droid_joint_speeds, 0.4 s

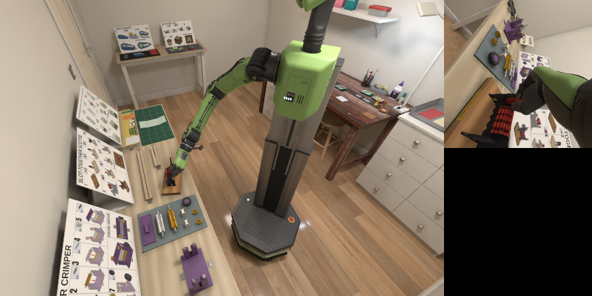R joints -29 48 92 -6 0, 394 -461 107, 45 -49 -75, 81 57 12, 3, tips 15 34 124, 16 60 126, 7 44 69, -10 40 64. Torso joints 889. Base. Camera 867 105 940, -63 -36 -69, -49 87 0

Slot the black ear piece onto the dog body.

[-0.02, 0.04, 0.03, -0.01, 0.04, 0.97, 0.000, 0.000, 0.000, 0.000, 0.000, 0.000, 0.000, 0.001, 0.002, 0.000, 0.000, 0.002, 0.000, 0.000, 0.000, 0.000]
